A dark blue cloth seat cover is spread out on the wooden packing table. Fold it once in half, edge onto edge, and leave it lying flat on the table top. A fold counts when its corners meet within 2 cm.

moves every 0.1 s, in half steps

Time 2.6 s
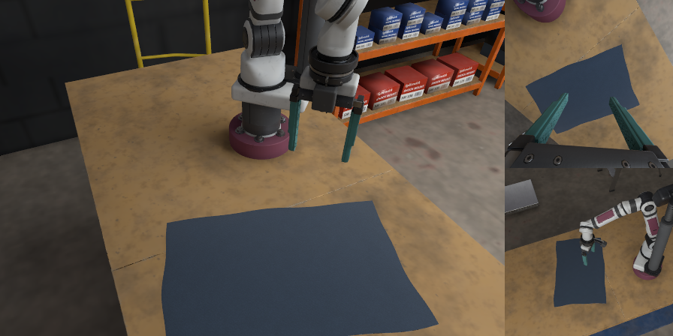C542 R530609380500600500594500467080

R500500500500500500472
R511506506500496500500
R530514515500490500500
R548526527500480500500
R563540536500470500500
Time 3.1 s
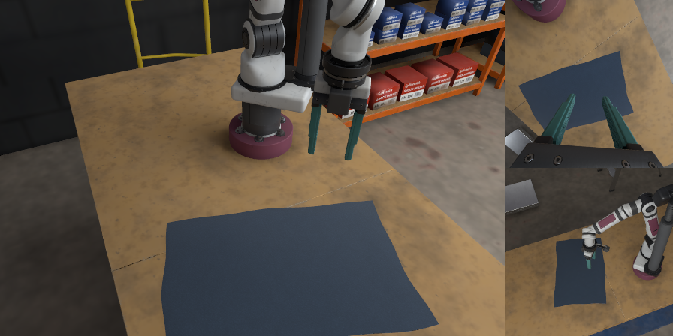C542 R538613384499600500597500477052

R570552539500460498500
R574560542500450498500
R574566542500444498500
R568570539500440498500
R561570533500438498500
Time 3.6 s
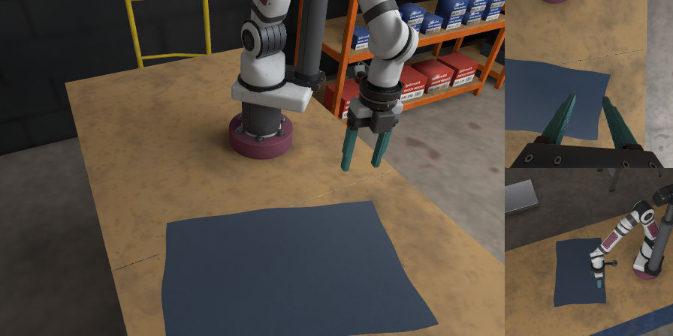C542 R556630395499600500597501525052

R556572530500438498500
R552572528500438498500
R546572525500438498500
R539570521500442498500
R531564518500450498500
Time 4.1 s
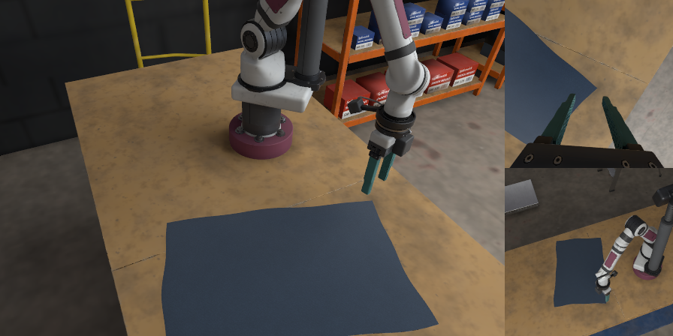C542 R568649402499600500569501572052

R522554512500464498500
R515544507500480498500
R508530503
hold
hold
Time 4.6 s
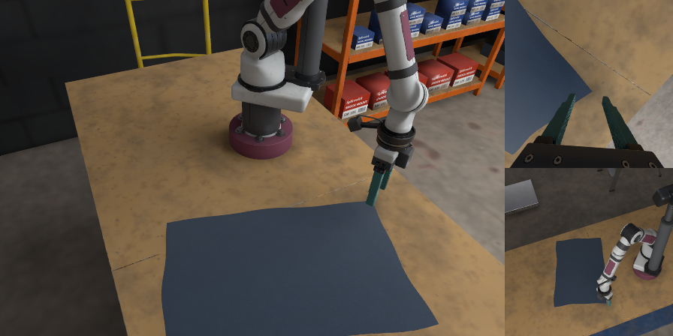C542 R571657403500600500560500580052

R498500500
R491508496
R483518493
R483524493
R487524496
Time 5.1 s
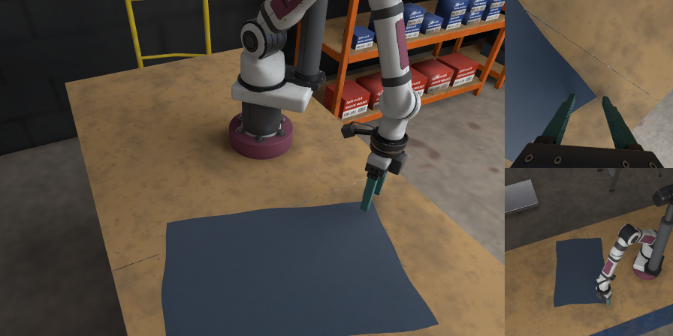C542 R568661402500600500560500580052

R492522497
R496518497
hold
hold
hold
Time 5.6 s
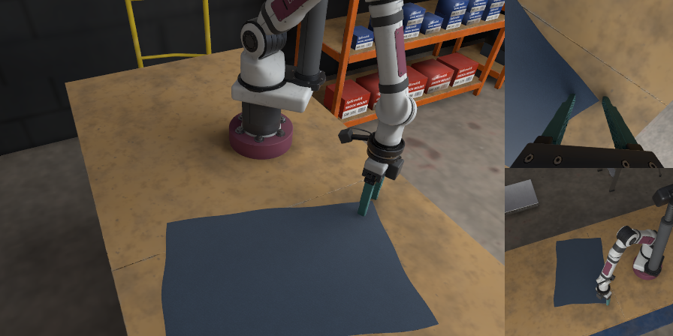C542 R567664401500600500560500580052

R498504500500498500460
R496504497502498500460
R497504495502500500460
R497504495500502498460
R496504497500500498490
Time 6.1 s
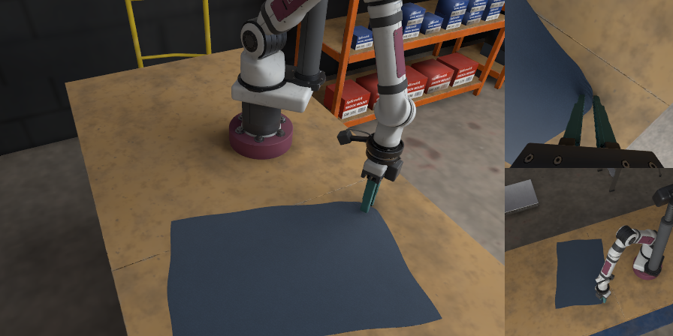C542 R567664400500600499560500580009

R496504497502500500492
R497504495
R495504495500500500490
R495504495500500500493
R495504495
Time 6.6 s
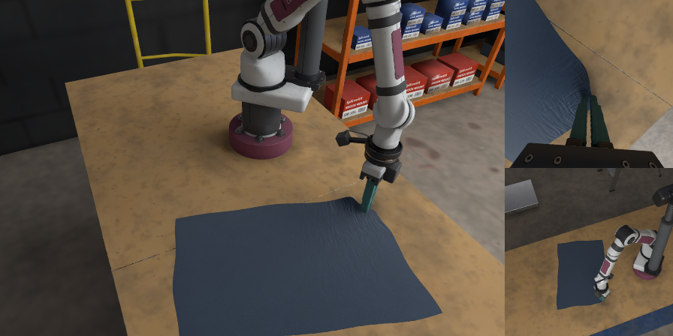C542 R566664399500600500559500580004

R497504495
R497504495
R495504495
R495504495
R495504495
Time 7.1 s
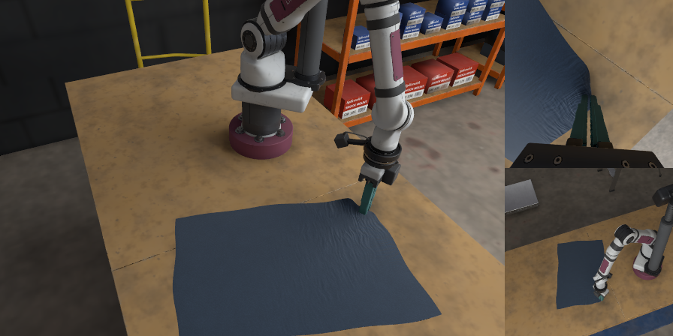C542 R565664398500600500559500580004

R495504495
R495504495
R497504495
hold
R498504500
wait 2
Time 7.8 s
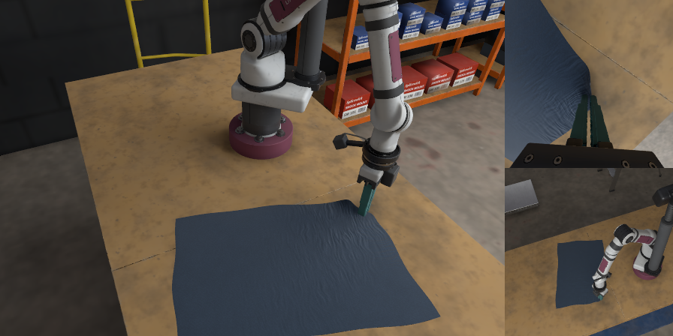C542 R564664397500600500559500580004

R495498483500506500500
R489490461500512500500
R484482444500520500495
R482476432500524500500
R477472423500528500500
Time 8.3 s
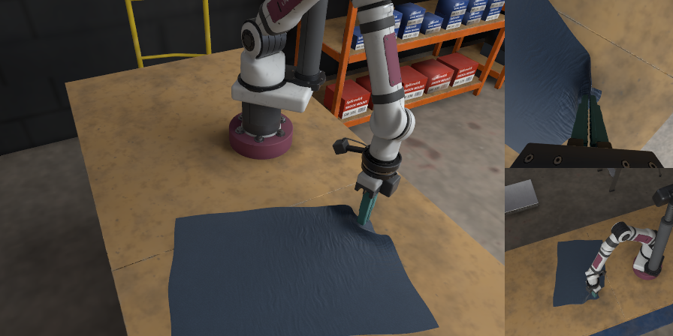C542 R561660386500600501570499572002

R472470418498530502500
R466470417498532502500
R460470418498532500500
R453472422498532500500
R446474427500534502500
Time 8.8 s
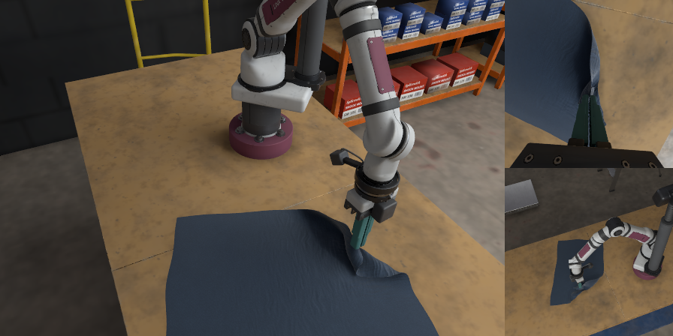C542 R551652364501600500587499549002

R439476434500534502500
R432476439498534502500
R424478448498532502500
R418480457500532502500
R415482464500530502500
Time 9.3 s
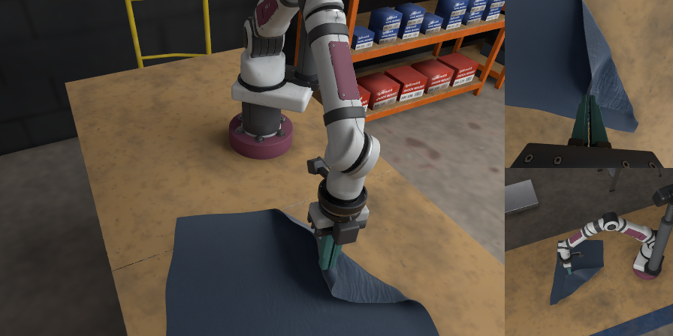C542 R533646349501600501598499520002

R412484472500530502500
R408484481498532502500
R406484489500532502500
R407488500500532502500
R407490508500532502500
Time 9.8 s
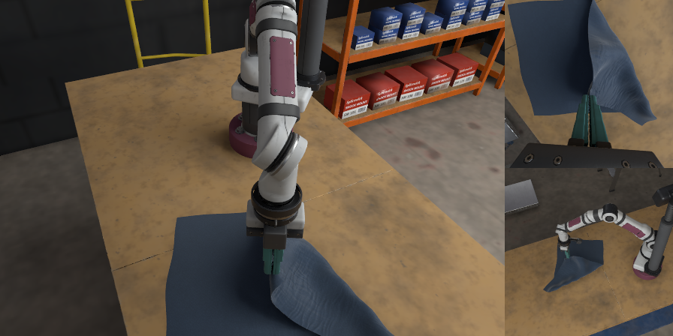C542 R508642344501600500600499492002

R409494520500530502500
R411500533502530502500
R417506544502530500500
R425510554500530500500
R432508563500532502500
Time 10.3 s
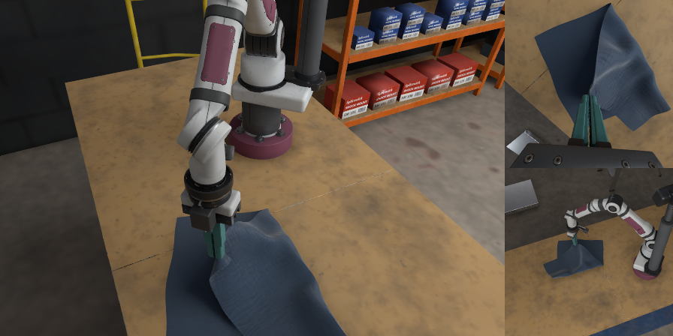C542 R485642353501600499593499464002

R441500569502532502500
R456484565504528503500
R472472556502524500500
R486470542502518500500
R495476530502512500500
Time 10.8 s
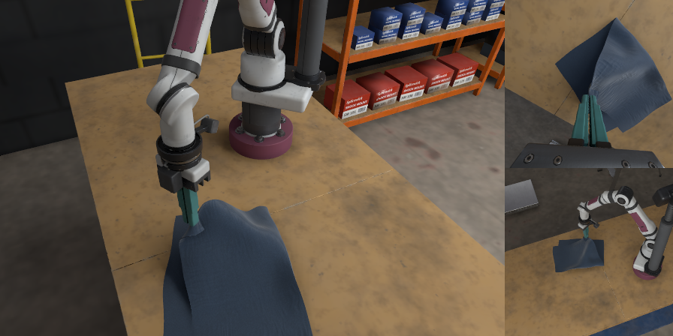C542 R475638368500600499582499443002

R497486516502506500500
hold
hold
hold
hold
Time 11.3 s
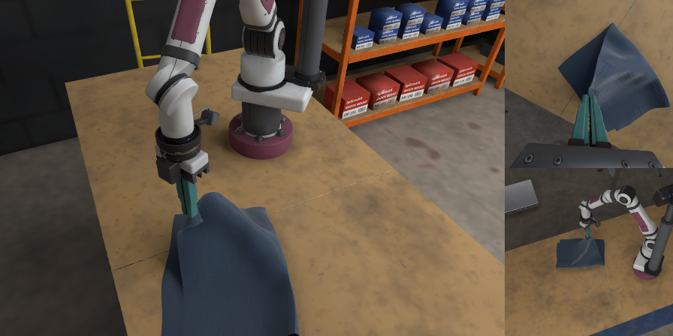C542 R474636370500600500581500441002

R497494508
R491490517
R485492526
R484502532
R485520530
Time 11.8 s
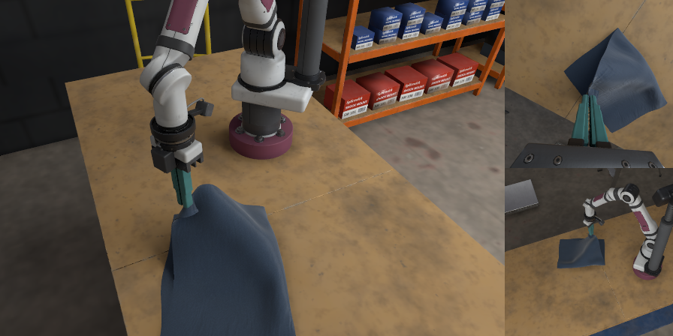C542 R471636376500600499581499441002

R489538527
R494546523
R495546519
R495548519
R495548519
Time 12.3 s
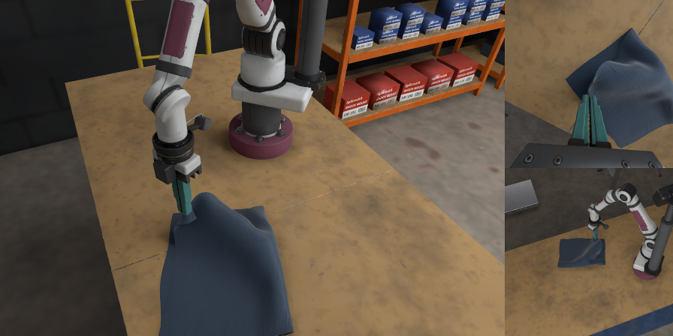C542 R469647381500600500581500441002

R495548519
R495546517
R495540517
R495534515
R494526511
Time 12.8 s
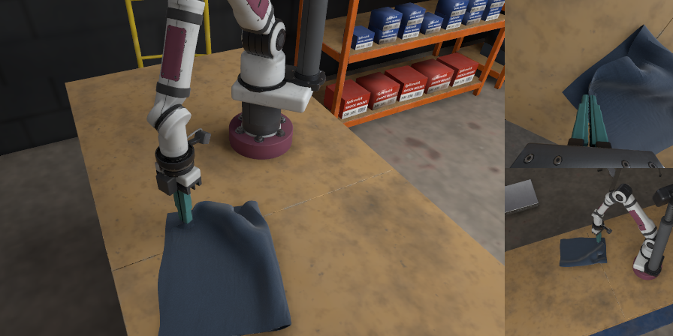C542 R468659386500600500581500441002

R496518509
hold
R500504502
hold
hold
hold
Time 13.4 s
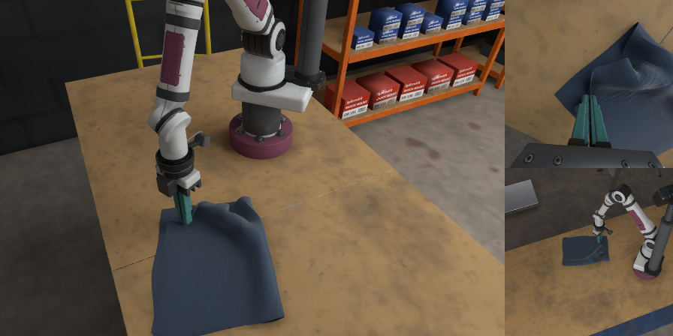C542 R467661387500600500581500441002

R496496501
R491492504
R487492506
R482492507
R480496511
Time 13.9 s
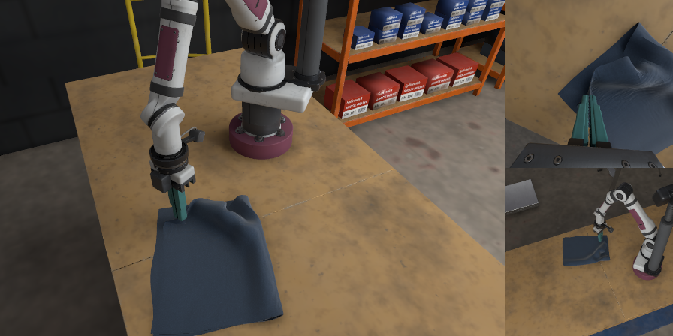C542 R464659389500600500581499441002

R477500512
R480506511
R484508507
R489508506
R491506504
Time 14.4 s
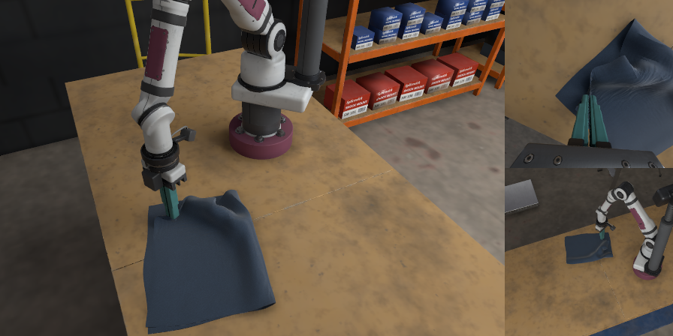C542 R460661391500600500581500441002

hold
hold
hold
R500492498
R500482498500498500500
R498470498500496500500
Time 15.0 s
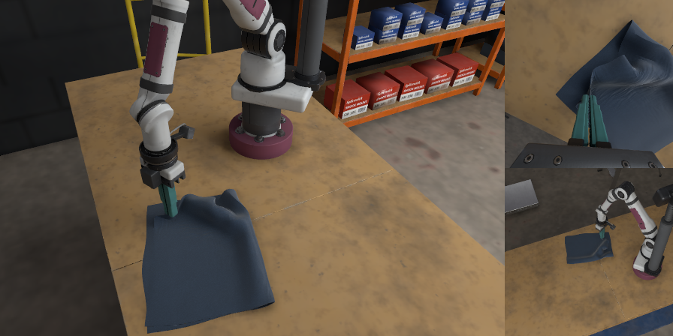C542 R459658391500600500581500442002

R497464495500496500500
R493466495500496500500
R489472494
R489478494500498500500
R491484496
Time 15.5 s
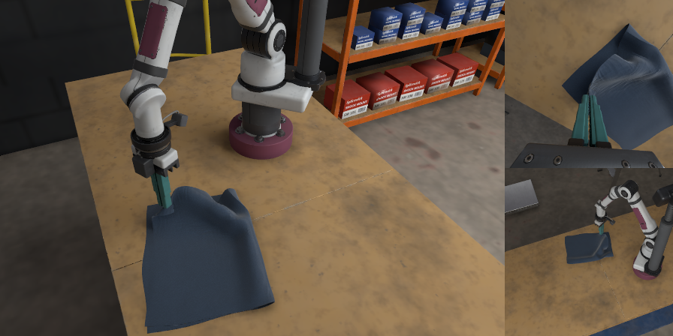C542 R457650389500600500583500444002

R494492497500498500500
hold
hold
hold
hold
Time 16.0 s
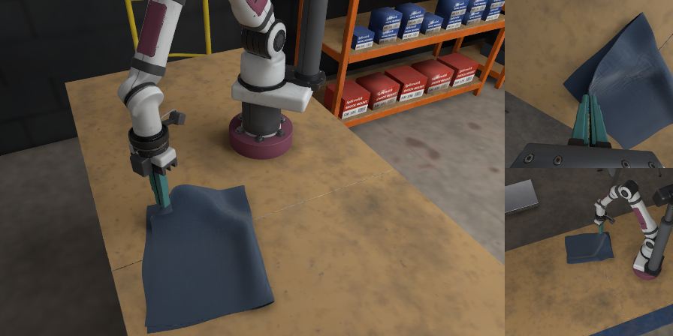C542 R457650389500600500583500445002

R495502505
R490506508
R487510514
R485512516
R483516517
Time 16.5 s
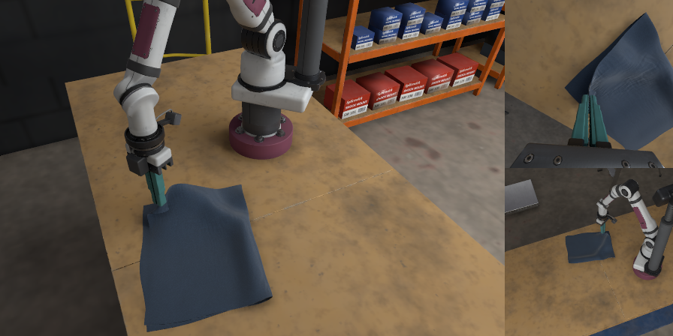C542 R454652392500600499583499445002

R485520518
R487524516
R492526513
R496526509
R499522508
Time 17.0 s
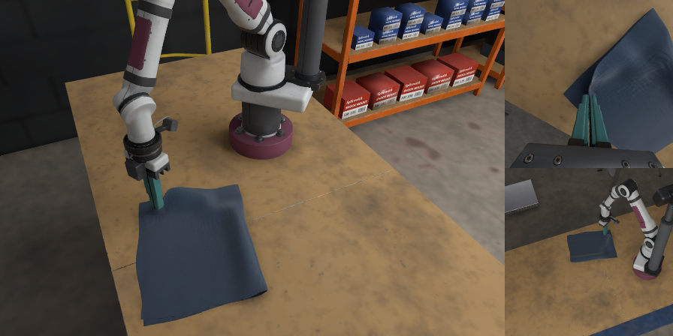C542 R451659396500600500583500445002

R499516504
R500512502
R500508500
hold
R500500500
hold
R500500500500500500540
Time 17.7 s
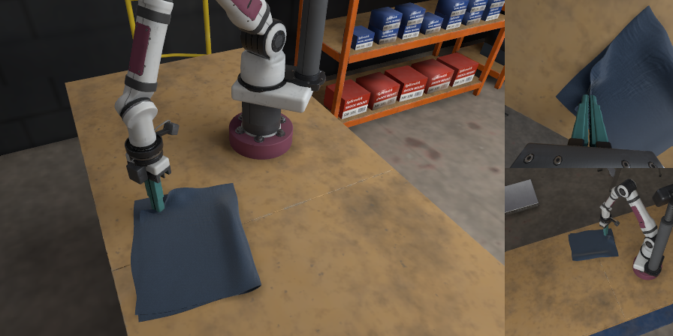C542 R451661396500600500583500445002

R498500502500500500540
R495500505500500500540
R488502508500500500538
R484502511
R481502515
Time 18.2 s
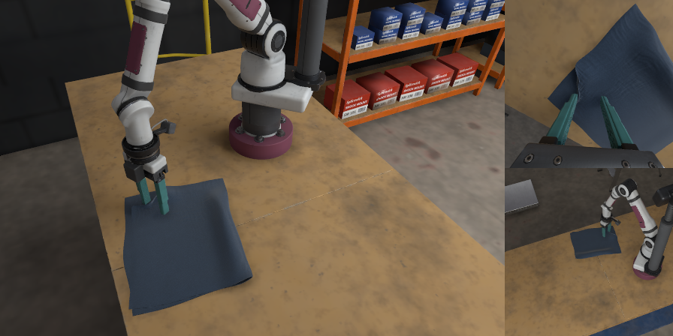C542 R450661397500600500583500445044

R481504515
R481506517
R478506518
R478506518
R476506518
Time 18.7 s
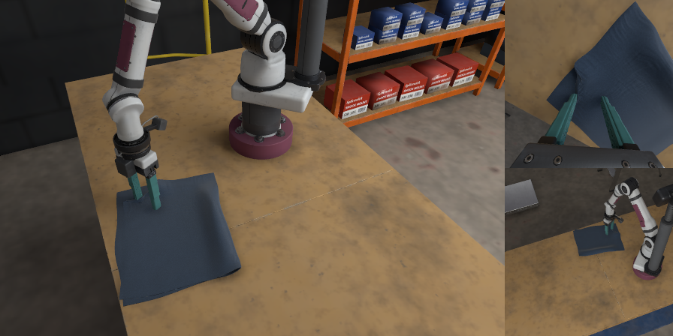C542 R444662402500600499583499445046

R474504520
R474502520
R476502520
R476500520
R479486517
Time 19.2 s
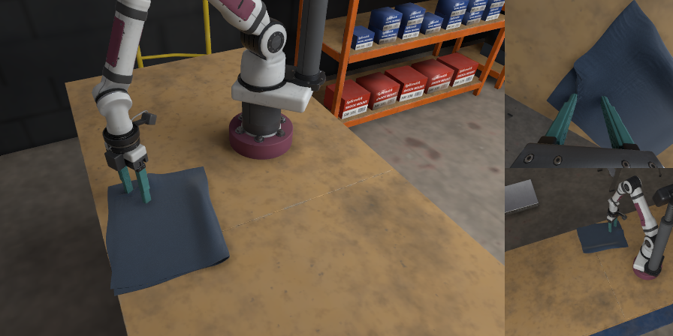C542 R437662407500600499583499445046

R486468512
R493446505
R500428500
R507420495
R509424494
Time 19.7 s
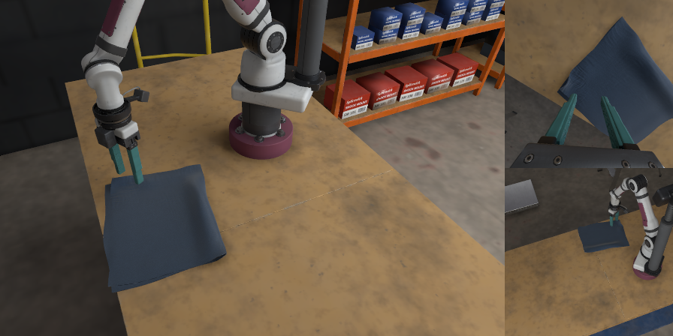C542 R436647408500600499583500445046

R507452495
R503482496
hold
hold
R512506490
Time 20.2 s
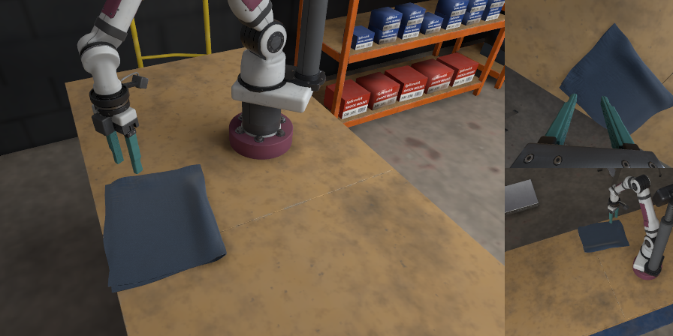C542 R436641408500600500583500445046

R526512480
R538518470
R545522465
R552530460
R552540460
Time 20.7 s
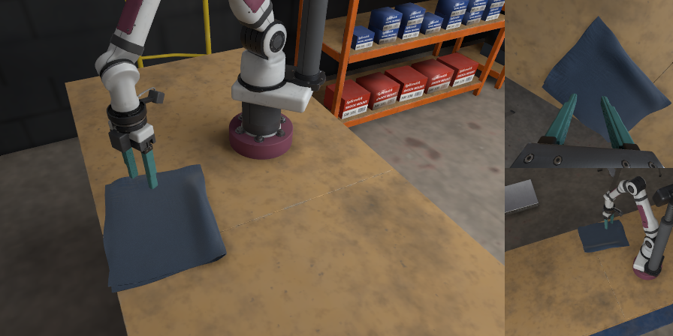C542 R447646400500600500583500445046

R547550464
R540556469
R528556479
R517552487
R507540495
